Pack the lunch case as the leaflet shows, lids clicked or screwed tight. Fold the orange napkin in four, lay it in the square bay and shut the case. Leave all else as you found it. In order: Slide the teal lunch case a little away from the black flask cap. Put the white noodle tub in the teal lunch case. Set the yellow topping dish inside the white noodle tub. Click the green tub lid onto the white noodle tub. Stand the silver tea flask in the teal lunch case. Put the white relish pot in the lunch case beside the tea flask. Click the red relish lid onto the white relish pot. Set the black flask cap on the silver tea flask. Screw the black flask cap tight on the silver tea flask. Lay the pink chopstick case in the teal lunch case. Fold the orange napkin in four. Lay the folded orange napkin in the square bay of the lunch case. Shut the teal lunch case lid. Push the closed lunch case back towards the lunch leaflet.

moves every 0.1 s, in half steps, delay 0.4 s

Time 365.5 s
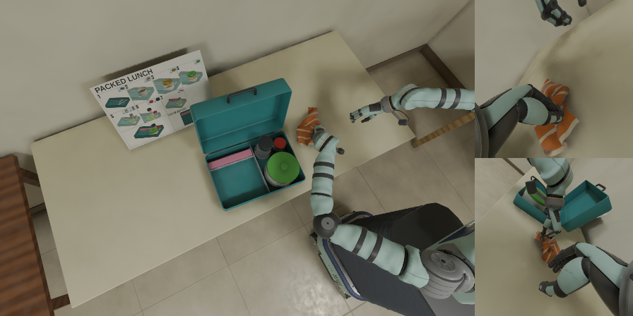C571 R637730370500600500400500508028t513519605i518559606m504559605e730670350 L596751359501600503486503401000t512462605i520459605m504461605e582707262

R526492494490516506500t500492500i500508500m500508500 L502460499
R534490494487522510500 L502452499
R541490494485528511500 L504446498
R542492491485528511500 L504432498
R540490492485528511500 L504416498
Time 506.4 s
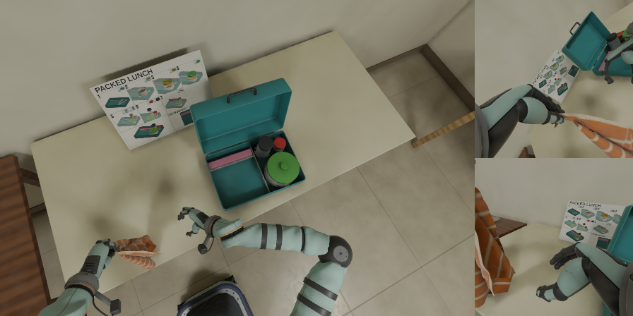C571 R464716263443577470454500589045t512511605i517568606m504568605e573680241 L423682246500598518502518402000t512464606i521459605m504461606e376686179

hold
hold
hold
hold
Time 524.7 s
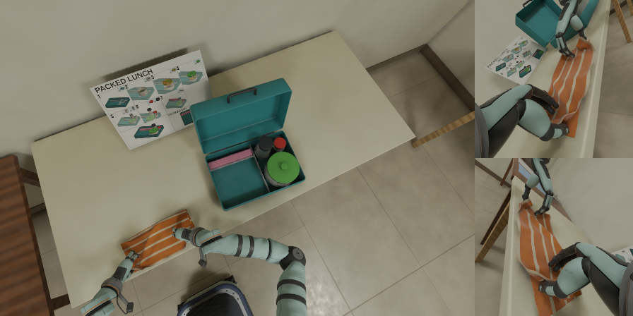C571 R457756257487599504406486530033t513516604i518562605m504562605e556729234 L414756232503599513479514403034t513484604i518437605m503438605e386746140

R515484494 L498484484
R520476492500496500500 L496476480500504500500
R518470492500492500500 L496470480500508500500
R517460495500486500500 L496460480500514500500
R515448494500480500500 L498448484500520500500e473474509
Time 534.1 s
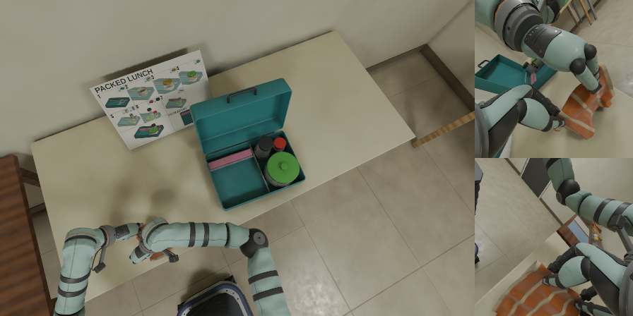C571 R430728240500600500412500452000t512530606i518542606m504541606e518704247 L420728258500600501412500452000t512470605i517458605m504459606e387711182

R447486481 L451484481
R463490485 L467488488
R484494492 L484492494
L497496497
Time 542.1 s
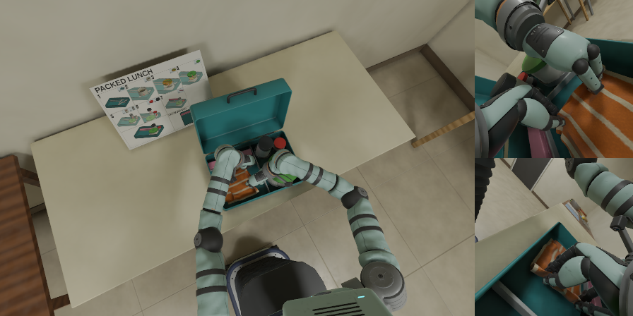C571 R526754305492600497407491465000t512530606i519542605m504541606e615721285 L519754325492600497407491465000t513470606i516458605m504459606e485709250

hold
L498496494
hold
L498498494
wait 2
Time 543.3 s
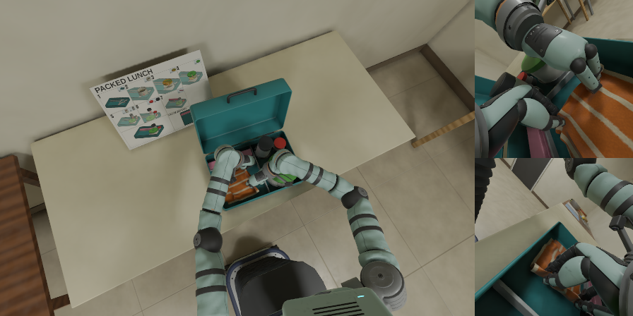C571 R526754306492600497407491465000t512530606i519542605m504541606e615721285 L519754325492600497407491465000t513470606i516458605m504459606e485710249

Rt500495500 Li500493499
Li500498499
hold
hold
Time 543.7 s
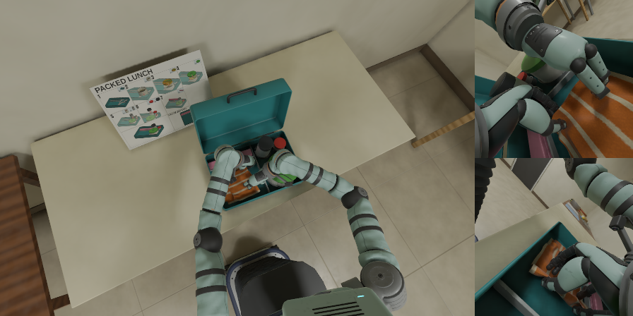C571 R526754306492600497407491465021t513523605i518556606m504556606e615721285 L519754325492600497407491465020t513477605i518446607m503444605e485710249

hold
Ri500499500
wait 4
R499494498 L500492496
R504480500 L508474499
R512464502 L513454501
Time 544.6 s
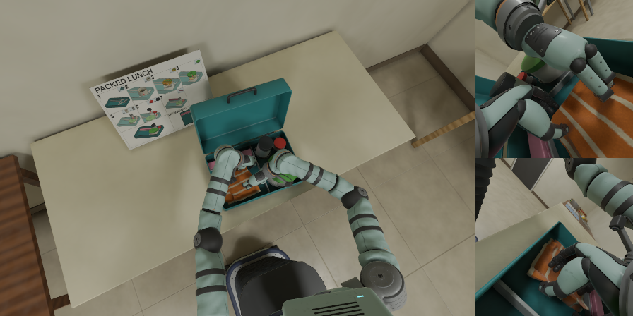C571 R526754306492600497407491465030t513518605i517560606m503561606e615721285 L519754325492600497407491465030t513482604i517439605m503439605e485710249

R513456501 L513440501
R512452502 L508436499
R510438502 L503438497502496499500
R513424501500502500500 L498440496506492498500
R524420494499512503500 L496444500513484495500
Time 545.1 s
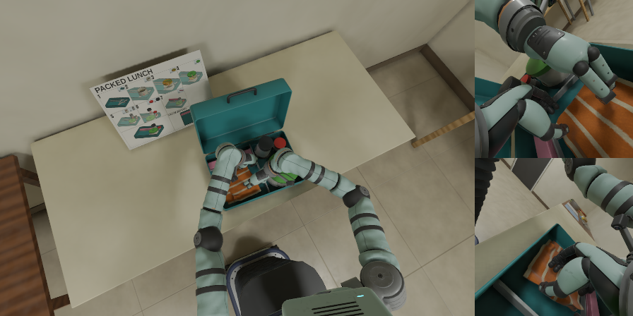C571 R528749306492600497407492465030t513518605i517560606m503561606e617717287 L521748325492600497407491465030t513482604i517439605m503439605e485706251

R537420489499522503500 L496448500518476492500
R547428483499528503500 L496448502520474490500
R550440479500534504500 L496446506521472489500
R550446479500534504500 L496450510521472489500
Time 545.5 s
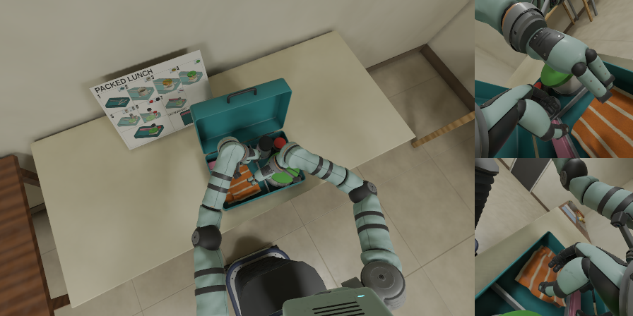C571 R530737307492600497406491466030t513518605i517560606m503561606e619711289 L521736326492600499408492462030t513482604i517439605m503439605e483704251

R548450480497532503500e557474481 L495450513521472489500
R537460485497526503500 L493450514522472491500
R526470489499518503500 L492452516522472491500
R512482493 L494452518521472489500
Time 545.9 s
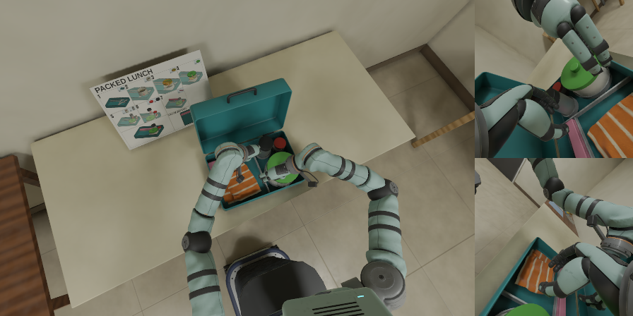C571 R540722304488599500402489486030t513518605i517560606m503561606e633703288 L521725328498599513417506444030t513482604i517439605m503439605e475708248

R503494497500502500500 L494452518521472489500
L494454518522472491500
L494454518522472491500
L496452517522470491500
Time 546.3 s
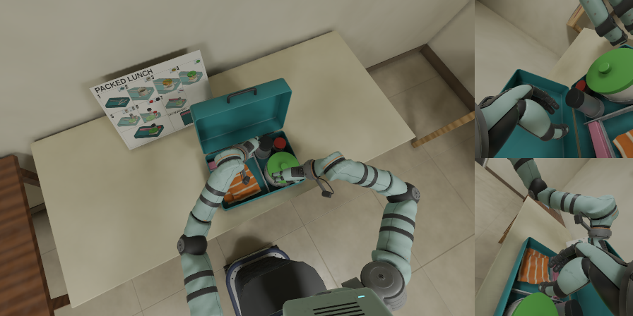C571 R549713301486599501401485507030t513518605i517560606m503561606e645697284 L520714332501596529432522430030t513482604i517439605m503439605e472709247

L497452519522470491500
L497454519522472491500
L494454518522472491500
L494454518522470491500e512486508
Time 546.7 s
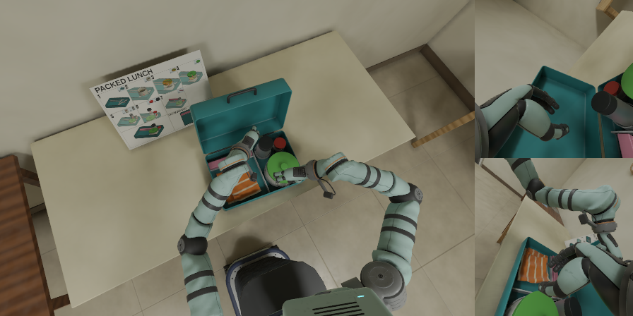C571 R549713301485599501401485508030t513518605i517560606m503561606e645697283 L519703338500589546454541421030t513482604i517439605m503439605e474710247

L497454519522470491500e506474510
L497454519523470493500e507468512
L497454519523472493500e510464513
L497454519522472491500e523472514
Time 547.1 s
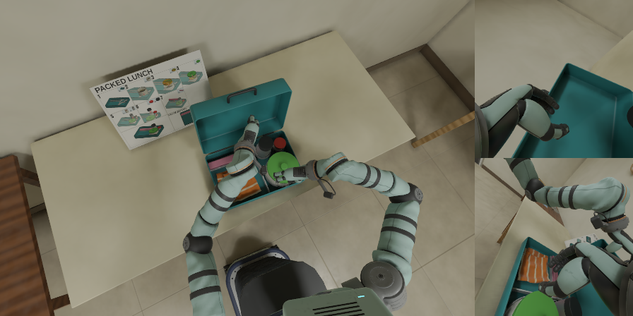C571 R549713301486599501401485508030t513518605i517560606m503561606e645697283 L518694343495581558472555421030t513482604i517439605m503439605e477710248

L497454519522472491500e538478514
L495456519522472491500e542478513
L496458517520472492500
L498468512515478494500
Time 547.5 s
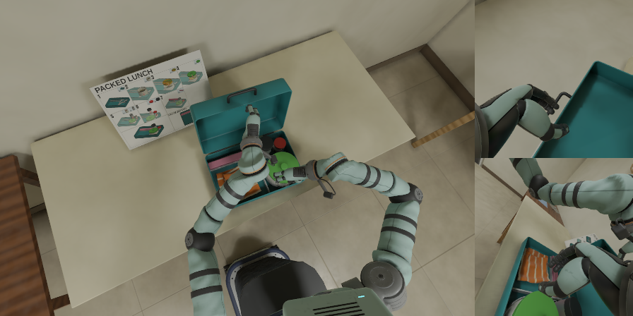C571 R549713301486599501401485508030t513518605i517560606m503561606e645697283 L517682349485570570497570429030t513482604i517439605m503439605e481701251

L499476507511486495500
R498496496 L496486502507492497500
L497492499504496498500
L497494497
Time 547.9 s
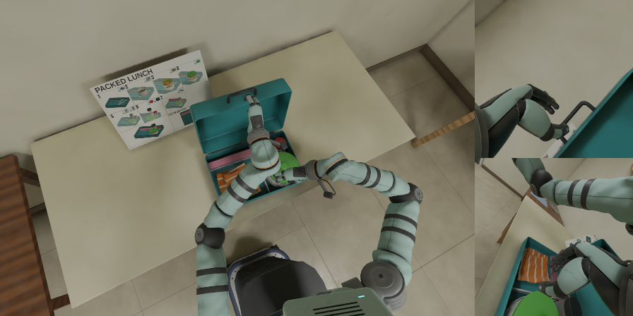C571 R549713301486599501401485508030t513518605i517560606m503561606e645697283 L516674353475561575514579440031t513482604i517439605m503439605e488698253

hold
L498496496
hold
hold
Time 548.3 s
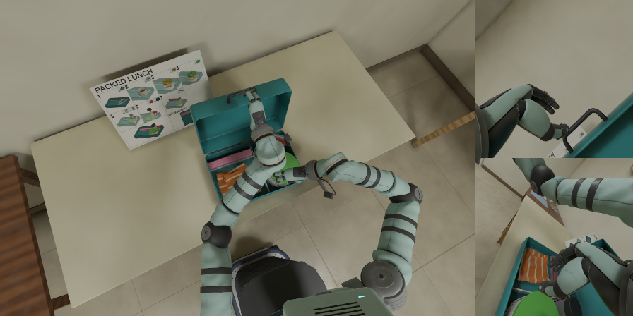C571 R549713301486599501401485508030t513518605i517560606m503561606e645697283 L516671355471558577520582446031t513482604i517439605m503439605e492695254

R528498504499510498500 L492512516
R558502508498518494500 L484526535
R578504511498524494500 L483530542
R590504514497530493500 L483530542
R595506515497530493500 L483528537
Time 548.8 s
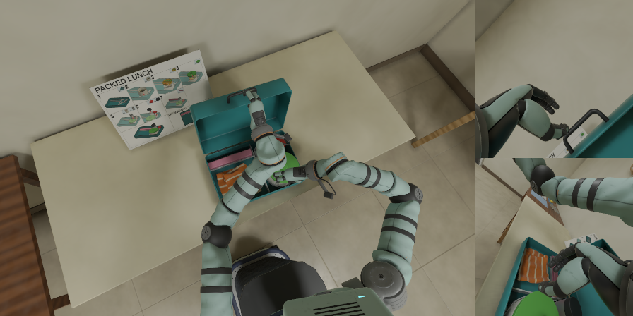C571 R550713301486599501401486509030t513518605i517560606m503561606e645697283 L515671356471558577520582446031t513482604i517439605m503439605e492695254

R592506514497530493500 L484522530
R595506515496530491500 L489510515
R593504515496530491500e539426432 L496500500
R581504512499526492500e522434443
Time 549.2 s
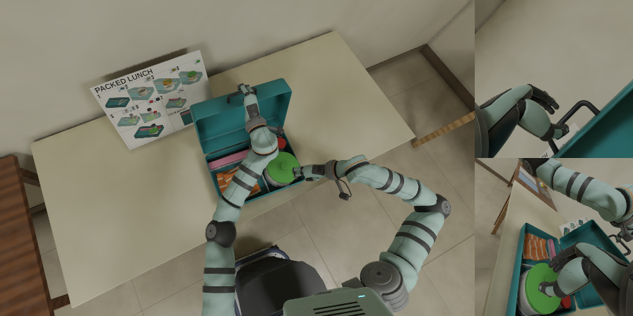C571 R569714305490600502405490529030t513518605i517560606m503561606e659690273 L512679366471558576520582446031t513482604i517439605m503439605e495691255

R567504509500522494500e518484460
R561504507498520494500e521534472
R557502507498518494500e519542477
R543502504498514494500
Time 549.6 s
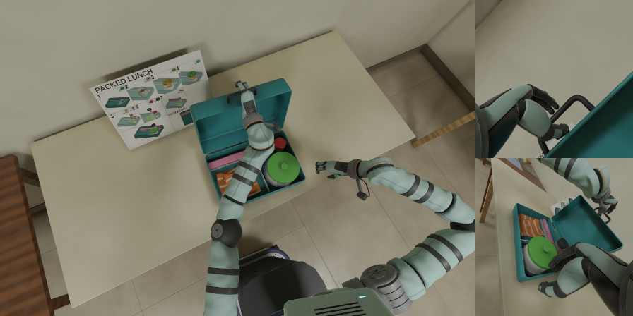C571 R590716309496600501414496550030t513518605i517560606m503561606e671674257 L510681370471557577520582446031t513482604i517439605m503439605e498687255

R522500500
hold
hold
hold
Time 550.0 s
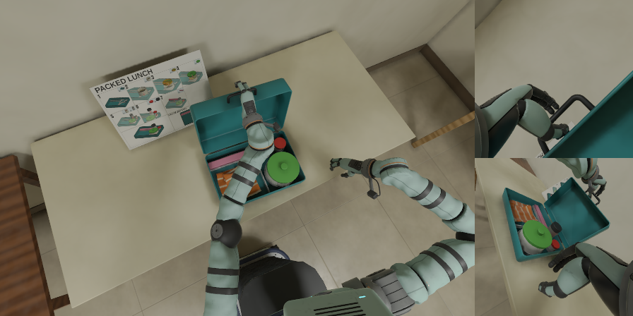C571 R602717311499600500421499562030t513518605i517560606m503561606e676677249 L510681370471558577520582446030t513482604i517439605m503439605e498688255

Lt500496500i500504500m500505500
Lt500495500
Li500504500m500506500
Lt500496500i500504500m500506500
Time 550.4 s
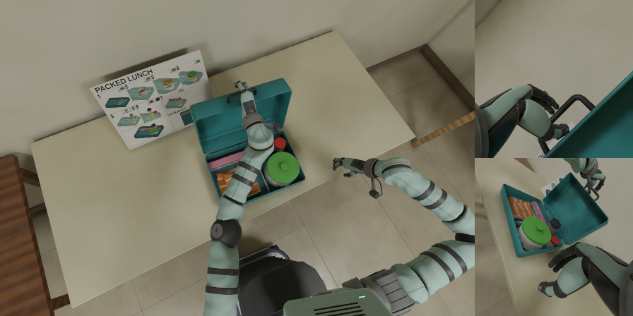C571 R604718311500600499422501563030t513518605i517560606m503561606e676679248 L510681370471558577520582446031t513482604i517439605m503439605e498688255

Lt500497500i500504500m500506500
Lt499497500i500504500m500506499
Lt499497500i500505500m500506499
Lt500496500i500505500m500505500
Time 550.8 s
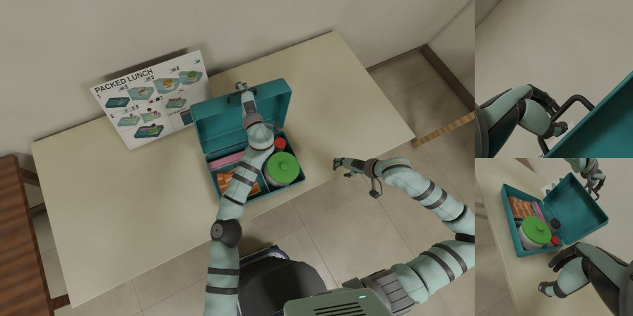C571 R604718311500600499422501563030t513518605i517560606m503561606e676679248 L510681370471558577520582446021t513478604i517443605m503445606e498688255

Lt500496500i500505500m500504500
Lt500496500i500505500m500505500
Lt500496500i500505500
Lt500496500i500505500
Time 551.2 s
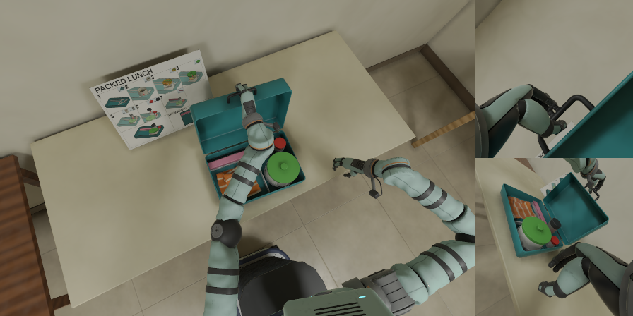C571 R604718311500600499422501563030t513518605i517560606m503561606e676679248 L510681370471558577520582446010t513474604i517450605m503453605e498688255

Lt500496500i500505500m500501500
Lt500497499i500502499m500502499
Lt501493497i500504497m501503498
Lt501490496i499506497m501504498
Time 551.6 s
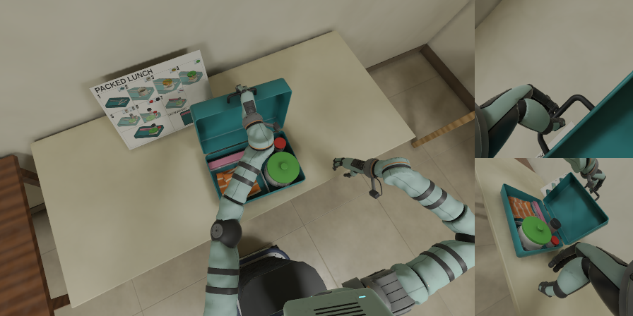C571 R604718311500600499422501563030t513518605i517560606m503561606e676679248 L510681370471558577520582446002t513470604i517455606m503457605e498688255

L500496489
L505490476500502500500
L511486463500504500500i500505498
L513486453497508499500
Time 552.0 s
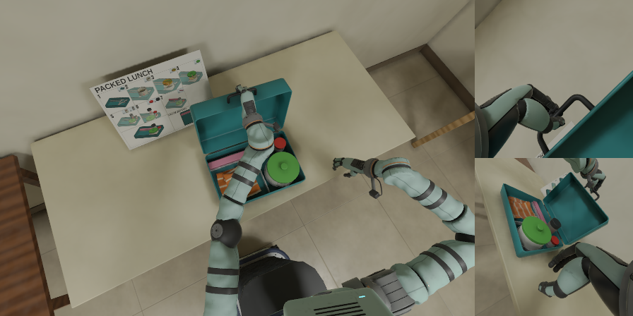C571 R604718311500600499422501563030t513518605i517560606m503561606e676679248 L510682370471558577520582446000t513469604i518457605m504458605e498688255

L516486444496510500500e462536492
R500496496 L521486435496510500500e463538489
L522490428495512498500e470542486
L525494420495514498500e463534485
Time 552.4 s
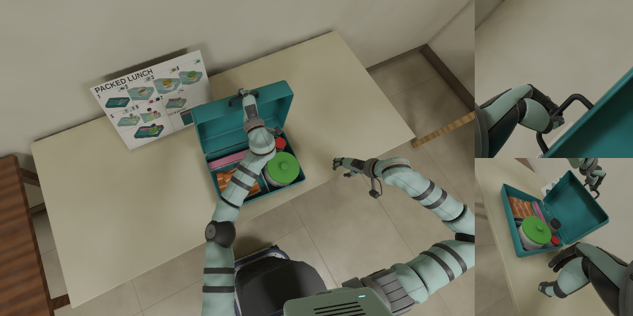C571 R604718311500600499422501563030t513518605i517560606m503561606e676679248 L512680365473558577519581445000t513467603i517457605m504459604e494692255

L527498415493514499500e453516487
L528504412492514497500e460518486
L528510412493516499500e476532484
L529518414491516499500t500491497e488542481
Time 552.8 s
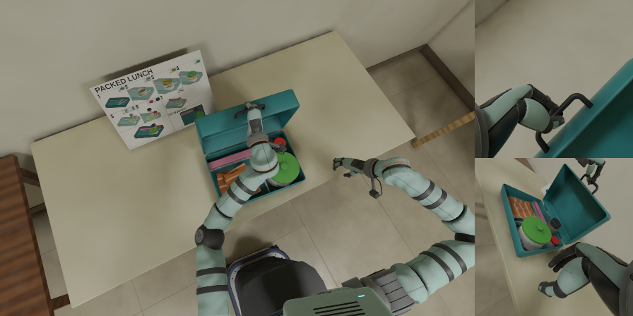C571 R604718311500600499422501563030t513518605i517560606m503561606e677679248 L517679351481561577515579440000t513467603i517457604m504460604e486702252

L528524417491516499500e493544479
L527530419491516499500e494546476
L526534422491514499500e494544474
L525540425491514499500t499491497e493544473
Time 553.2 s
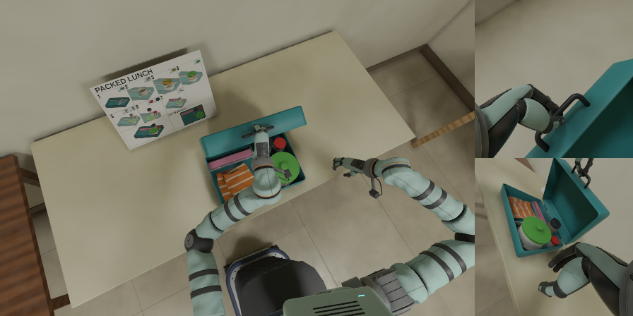C571 R604718311500600499422501563030t513518605i517560606m503561606e677679248 L524683332490565575508576435000t514468604i517458604m504461604e477709248

L524548427491516499500e497552467
L522552432492516501500e499556461
L520556438492514501500e493548462
L518560445492514501500e482538462
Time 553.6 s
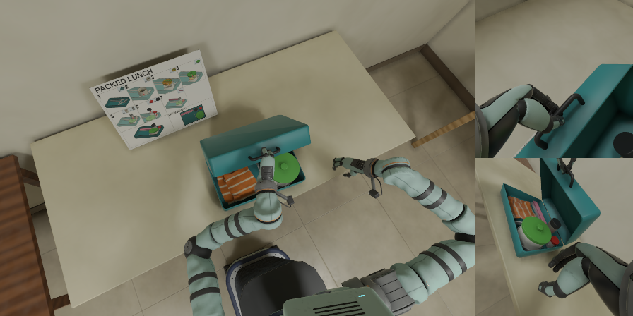C571 R604718311500600499422501563030t513518605i517560606m503561606e677679248 L530691316499570572500572430000t514468604i517457605m504461604e476719243

L516562450492516501500e476532462
L514564455492514501500e473528461
L512564460494514500500e472522464
L510560468494514500500e471516467
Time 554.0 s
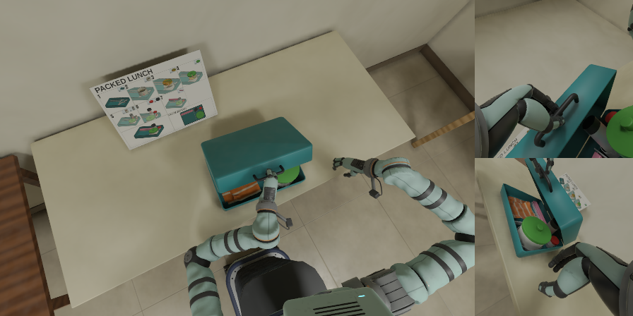C571 R604718311500600499422501563030t513518605i517560606m503561606e677679248 L535705302507574567492568427000t514468604i517456605m504461604e474731234

L506558474492512501500e475512471
L504552479494510500500e477506475
L504546483496510502500e479504481
L503538486496508502500e480502484
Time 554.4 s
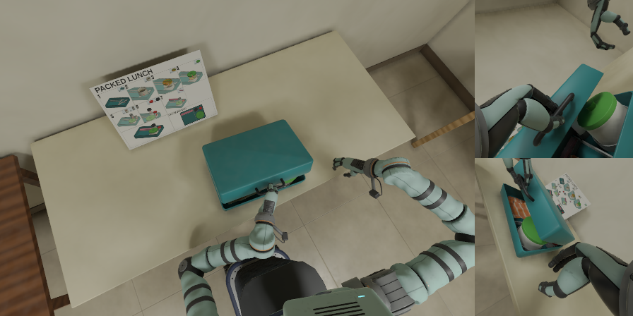C571 R604718311500600499422501563030t513518605i517560606m503561606e676679248 L539720294513577563483564425000t514468604i517455605m504461604e469737226

L500532489496506502500
L501522491496506502500
L500516494t498493497i500508497
L500512494498504501500
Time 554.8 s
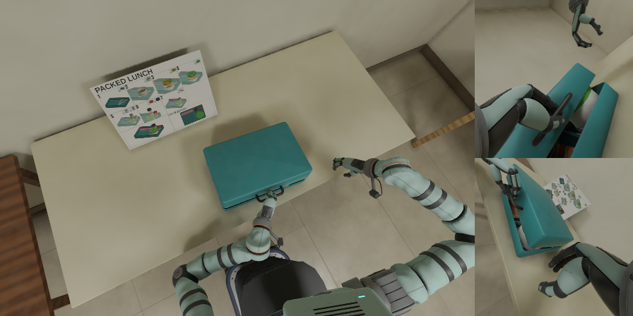C571 R604718311500600499422501563030t513518605i517560606m503561606e677679248 L540734290518579559477561424000t514468604i517455605m504461604e463740218

L498506494
L498502496
L500500496
hold
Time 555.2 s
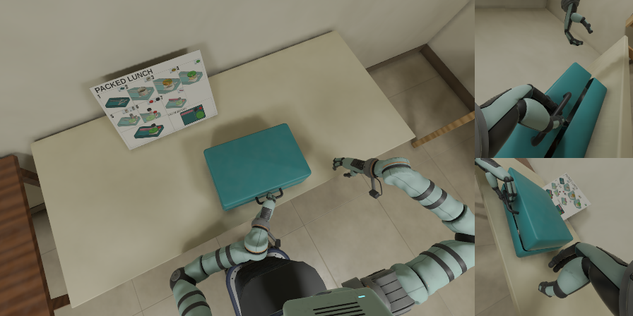C571 R604718311500600499422501563030t513518605i517560606m503561606e677679248 L540738289519580557475560424000t514467604i518454605m504461604e462741217

L498494496
hold
hold
hold
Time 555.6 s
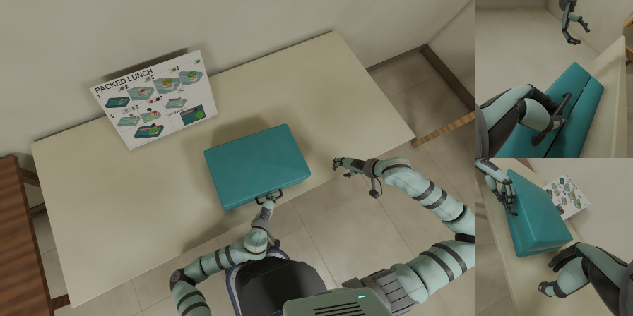C571 R604718311500600499422501563030t513518605i517560606m503561606e677679248 L540740289519580556474559424000t514468604i518454605m504461604e461741216

Lt496493498
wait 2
L498496496t498494498i499505498
Lt499498499i500502499
Lt500501500i500499500m500499500
Lm500498500
Lt500502500i500499500m500497500
Lt500502499i500498499m500497500
Lt499506500i500493500m500491501
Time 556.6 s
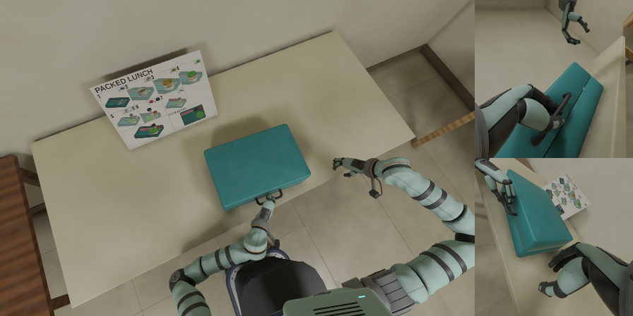C571 R604718311500600499422501563030t513518605i517560606m503561606e676679248 L540740289519580556474559424000t514469604i518453605m504461604e461741216

Lt499513500i500486499m500487501
Lt498514500i500488500m500487501
Lt499507500i500494500m500489501
L498498501t499500500m499488502
Lt500497500i500501500m499487502
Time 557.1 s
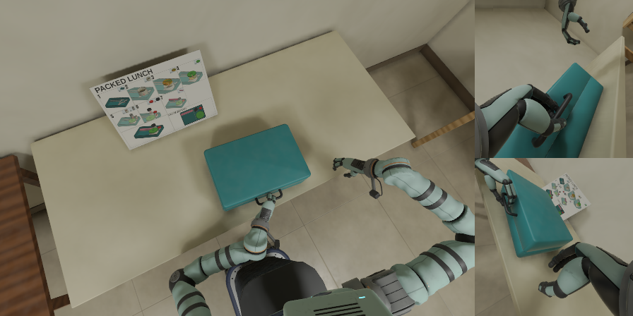C571 R604718311500600499422501563030t513518605i517560606m503561606e676679248 L541740288519580556474559424011t514474604i518448605m504454604e461741216

Lm499486502
Lm499486503
Lm499486503
Lm498486503
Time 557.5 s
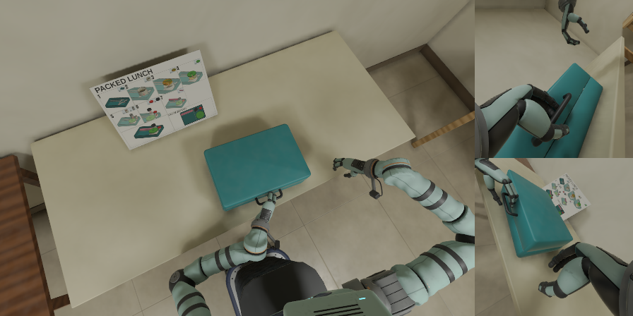C571 R604718311500600499422501563030t513518605i517560606m503561606e676679248 L541740288519580556474559424027t513483604i518439605m504448603e461741216

L495494504498500501500m498486503
L493480499491506504500
L490464491484510504500m498487502
L487450490482510508500
L487440490478510509500i500503500m499494501e484440554
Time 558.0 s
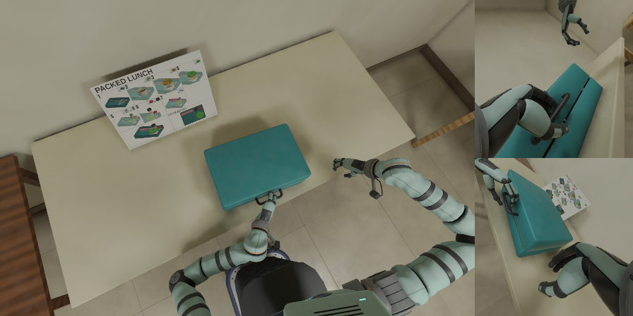C571 R604718311500600499422501563030t513518605i517560606m503561606e676678248 L541740288519580556473560424027t513481604i518440605m504443604e461741216

L488430492472510512500m500498500
L487424495471510514500m500503500
L485424495471510514500m501508499
L487432495473510513500m501509499
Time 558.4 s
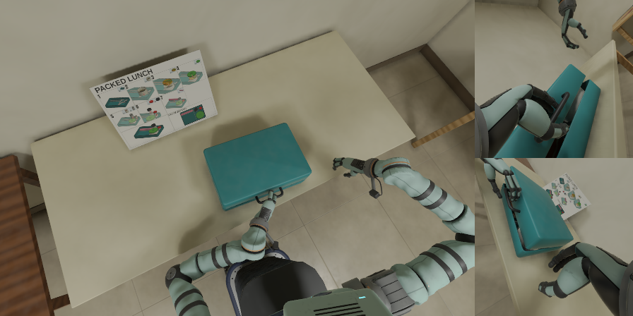C571 R604718311500600499422501563030t513518605i517560606m503561606e676679248 L539733286519586548467551421033t513481604i518439605m503433606e458735221

L491448495480508510500i500499500
L494464496485504506500
L495476498491502504500
L497486497496502502500
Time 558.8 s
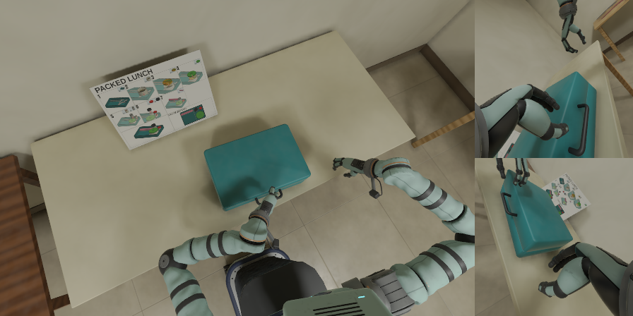C571 R604718311500600499422501563030t513518605i517560606m503561606e676679248 L536719285513595527456530415031t513481604i518441605m503434607e456717235

hold
L499494498
hold
hold
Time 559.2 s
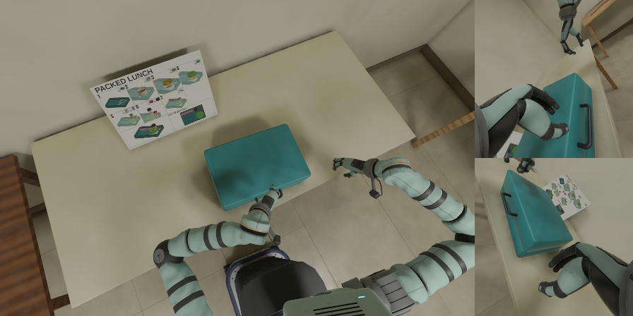C571 R604718311500600499422501563030t513518605i517560606m503561606e676679248 L535711284509598515451518414028t513481604i518440605m503440606e455704240

hold
hold
hold
L497498499
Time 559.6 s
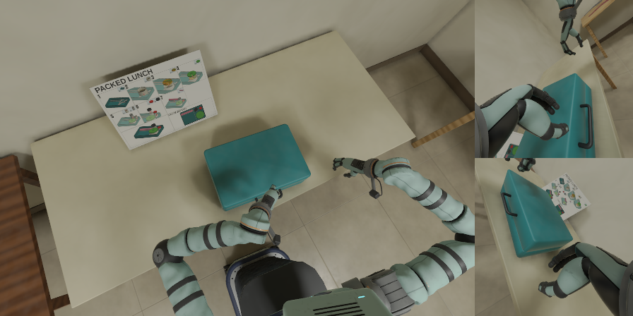C571 R604718311500600499422501563030t513518605i517560606m503561606e676679248 L535710284509599515451517415028t513481604i518440605m503440606e455704240

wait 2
R499498498501502502500
R493506509495506509500
R485514521489510515500
R483520531486516519500
R482524536485518521500
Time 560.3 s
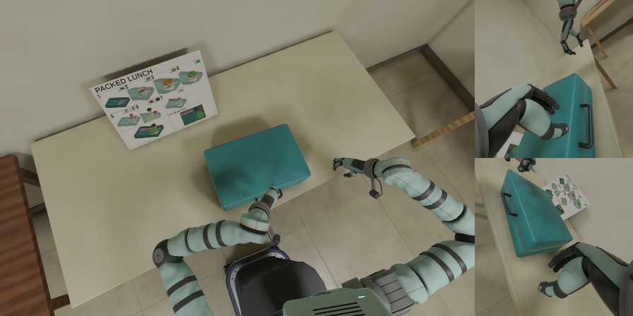C571 R604718311500600499423501563030t513518605i517560606m503561606e676679248 L535710284509599515451517415028t513481604i518440605m503440606e455704240

R483524537486518523500
R480526536485518526500
R479528537485518526500
R478528535486518523500
